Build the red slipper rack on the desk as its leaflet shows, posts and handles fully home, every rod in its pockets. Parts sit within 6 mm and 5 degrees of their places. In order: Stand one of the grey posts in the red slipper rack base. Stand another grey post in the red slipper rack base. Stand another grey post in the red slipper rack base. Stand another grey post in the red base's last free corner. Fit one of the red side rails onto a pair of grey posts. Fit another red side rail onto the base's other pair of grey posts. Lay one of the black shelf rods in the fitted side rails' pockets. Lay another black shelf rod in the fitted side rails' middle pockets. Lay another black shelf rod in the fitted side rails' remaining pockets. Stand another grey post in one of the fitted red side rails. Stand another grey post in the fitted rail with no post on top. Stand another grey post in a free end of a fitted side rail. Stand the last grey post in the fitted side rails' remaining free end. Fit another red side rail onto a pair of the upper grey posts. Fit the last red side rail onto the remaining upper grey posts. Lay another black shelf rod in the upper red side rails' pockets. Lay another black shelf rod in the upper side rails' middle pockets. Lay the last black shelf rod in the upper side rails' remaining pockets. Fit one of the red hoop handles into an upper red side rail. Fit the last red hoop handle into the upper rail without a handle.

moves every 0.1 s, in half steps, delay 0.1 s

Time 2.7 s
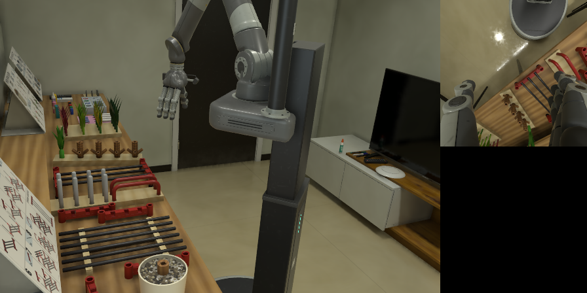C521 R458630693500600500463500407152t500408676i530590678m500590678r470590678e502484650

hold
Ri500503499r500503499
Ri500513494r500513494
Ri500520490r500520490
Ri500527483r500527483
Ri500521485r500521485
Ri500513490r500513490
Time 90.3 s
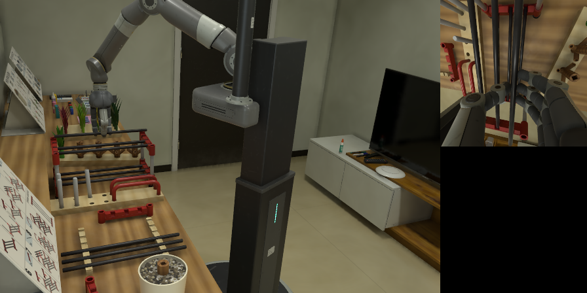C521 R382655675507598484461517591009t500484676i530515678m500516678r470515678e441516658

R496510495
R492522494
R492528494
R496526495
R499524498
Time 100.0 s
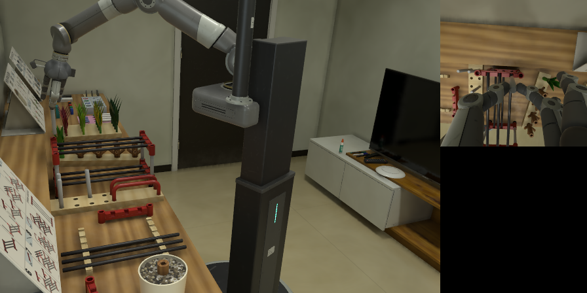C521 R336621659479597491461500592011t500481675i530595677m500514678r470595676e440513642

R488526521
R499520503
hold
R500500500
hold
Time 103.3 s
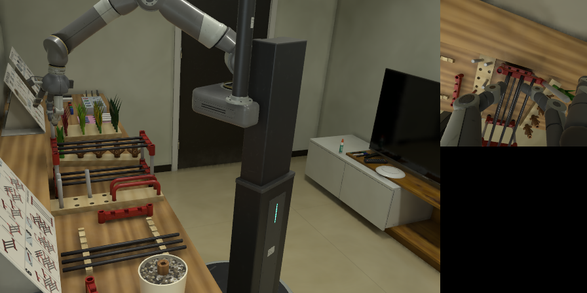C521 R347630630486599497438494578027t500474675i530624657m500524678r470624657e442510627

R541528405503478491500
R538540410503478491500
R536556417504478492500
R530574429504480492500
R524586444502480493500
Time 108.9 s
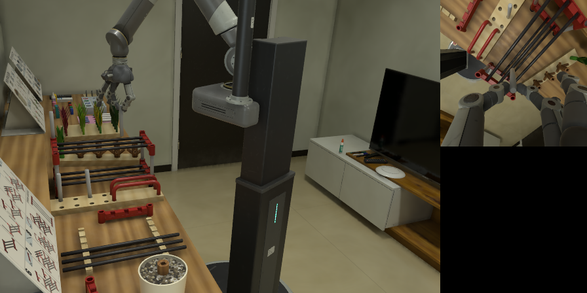C521 R404623673499600500414499551010t500481676i530595676m500515678r470595676e469483647

R551488593
R551490593
R547494586
R531512555
R514528525
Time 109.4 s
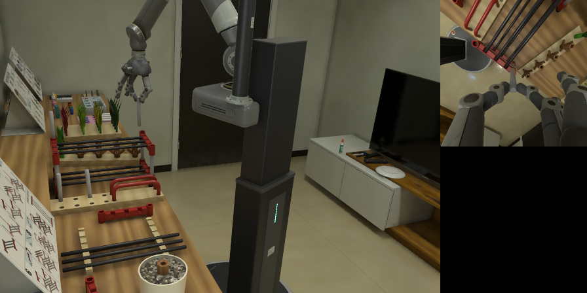C521 R418620698499600500414499551010t500481676i530595676m500515678r470595676e475481658

R504524505
hold
hold
hold
R498512501501500502500
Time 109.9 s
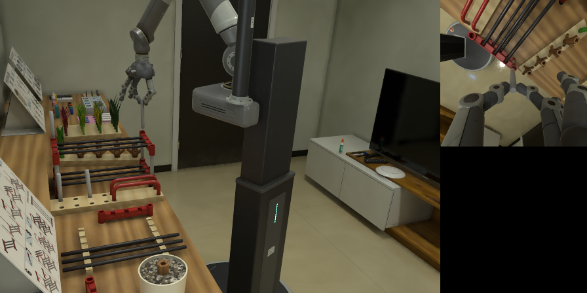C521 R420625701500600501414499551010t500481676i530595676m500515678r470595676e473482660

R499526503501500504500e487508500
R501528502e485510501
R500524500e489510506
R500524500
R502526499
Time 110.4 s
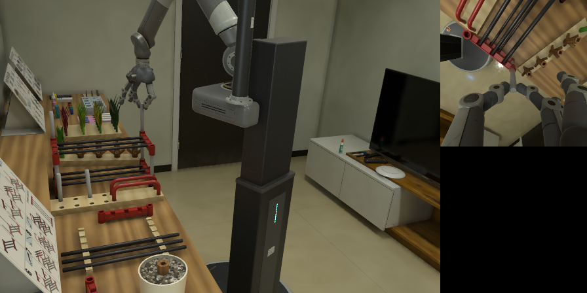C521 R420630701498600501414498551010t500481676i530595676m500515678r470595676e471485661

R500516500
R500504500
hold
hold
R500504500t500508497m500487495
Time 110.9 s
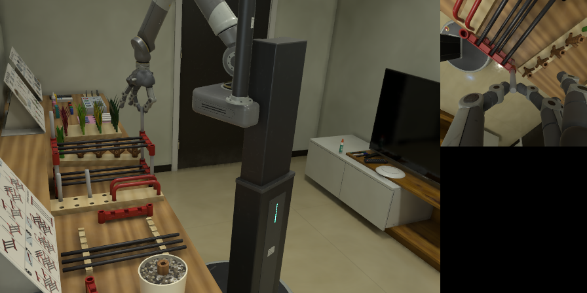C521 R420633701498600501414498551010t500481676i530595676m500515678r470595676e469486662

Rt500503499m500496498
Rt500499500m500501500
R500502500t500498500m500502500
R500498500t500496500m500502500
R500490500t500495500m500503500
R499476498t500493500i500514493m500507500r500515492
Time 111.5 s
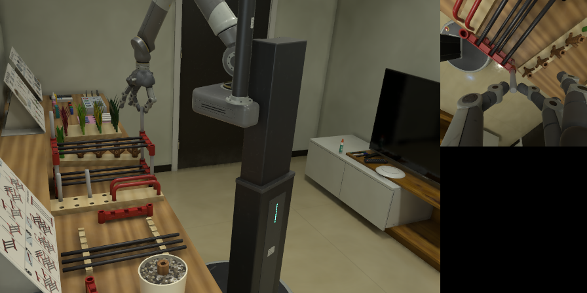C521 R420633701498600501414498551016t500478676i530595676m500518678r470595676e469486662

R495466491t500496500i500520489m500506500r500520489
R478474465500498500500i500520488r500519488
R458492436i500516489r500515489
R444506419502496499500i500511492r500511491
R441514416500494500500i500507494
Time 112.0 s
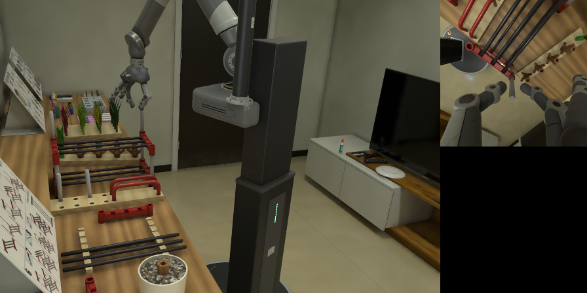C521 R414628691498600501413498550027t500474676i530620662m500524678r470619662e470484657

R442516414500494500500r500504497
R443516415499496498500i500502498
R441516414500496500500i500503497
R442516414498494501500
R442516414498494501500
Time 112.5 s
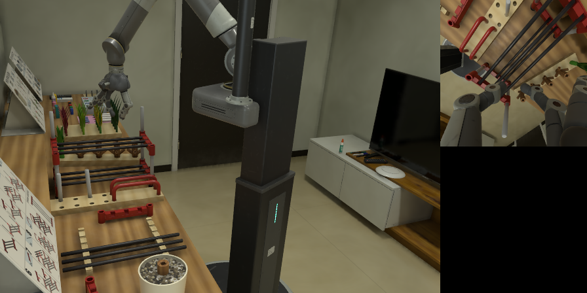C521 R397633668499600501411498546027t500474676i530622659m500524678r470625657e461489646

R443516415500494500500
R442516414500494500500
R442516414500494500500
R443516415498494501500
R443516415498494501500
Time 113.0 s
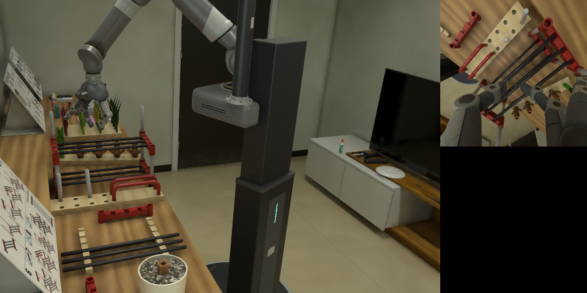C521 R382637644500600501409499541027t500474676i530622659m500524678r470625657e452497635

R443516415501494502500
R442516414501494502500
R443520415498496501500
R446530419498496501500
R452548429498494501500
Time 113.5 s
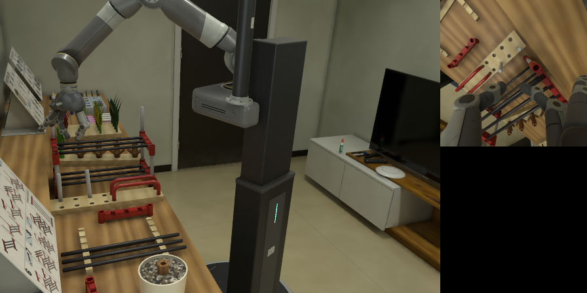C521 R366642620500600500407500536027t500474676i530622659m500524678r470625657e443509624

R459564438
R469580457501496502500
R481586475501496502500
R492572490
R497550499
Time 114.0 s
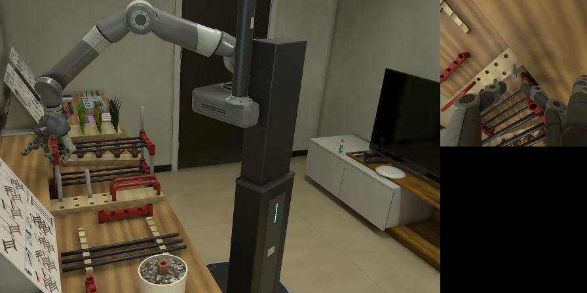C521 R357662607501600501405501532027t500474676i530622659m500524678r470625657e434529616

R501524502
hold
hold
hold
R500518500
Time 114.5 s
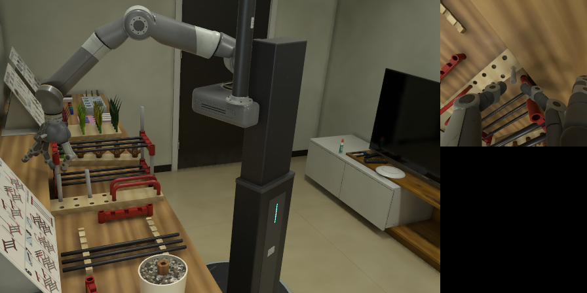C521 R357667607500600500405500532027t500474676i530622659m500524678r470625657e433534616

R500538500
R502546499
R500538500
R500524500
hold
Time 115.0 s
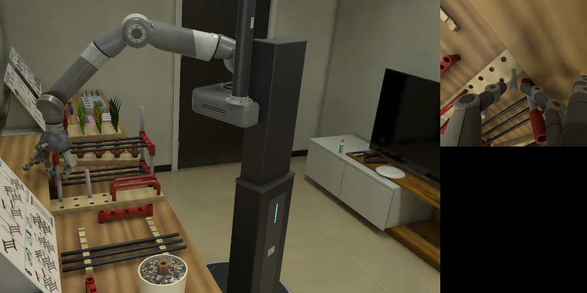C521 R357676607500600501405500532027t500474676i530622659m500524678r470625657e431540616

hold
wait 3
Rt500505500i500502498m500495500
hold
Rm500495500
Rt500505500i500503497m500495500
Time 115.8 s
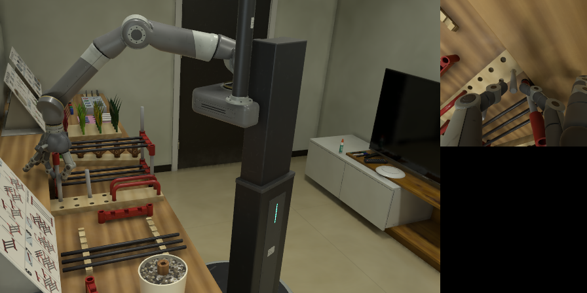C521 R357676607500600500405500532021t500477676i530621660m500521678r470625657e431541616

Rm500495500
Rt500504500m500495500
Rt500501500m500498499
Rt500504499i500502498m500493497r500499501
Rt500508497i500499501m500487494r500495505
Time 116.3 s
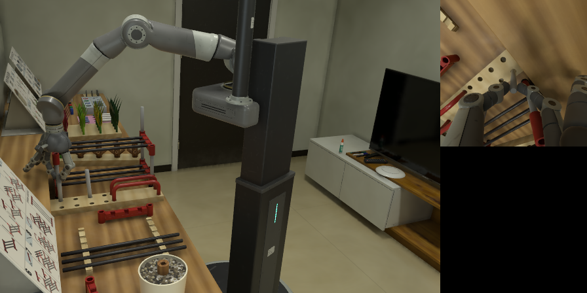C521 R357676607500600500405500532013t500480676i530621661m500517678r470625657e431541616

Rt500510496i500495504m500484493r500491507
R501484502i500493505r500492507
R501456502t500510496i500492506m500484494r500492506e509466495
R501426502i500492505r500492506e515446495
R503404501i500492505r500492505e519434500
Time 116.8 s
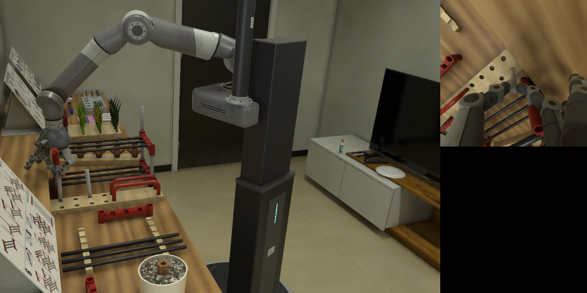C521 R357670607500600500405500532010t500482675i530612667m500515678r470614666e432538616

R497394505r500492505e525430505
R495390510i500494504r500493504e525434507
R495394516i500494503r500493504e524442509
R491394524
R485400537r500496502
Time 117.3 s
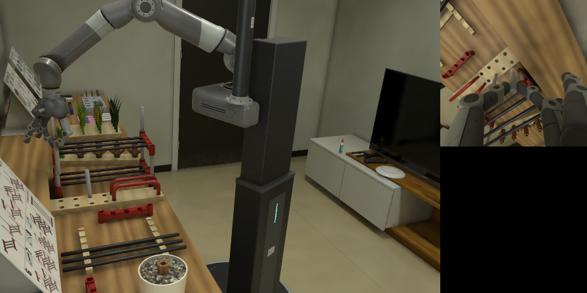C521 R356641610499600500405499532010t500482675i530601674m500515678r470602673e438519617

R478412549i500497501r500497501
R477438552i500496502r500497501
R482472542i500496502r500497501
R490496526i500497501r500496501
hold
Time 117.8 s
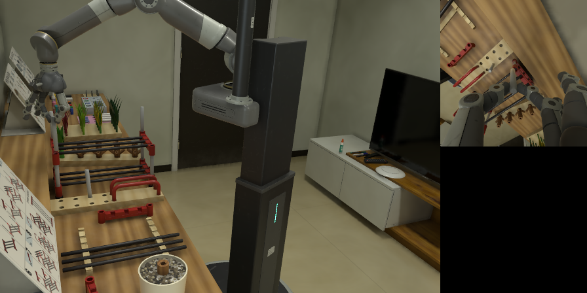C521 R351625622500600500405500532010t500482675i530596676m500515678r470597675e441513623

hold
hold
hold
R497512503501500502500
R495524504501500504500
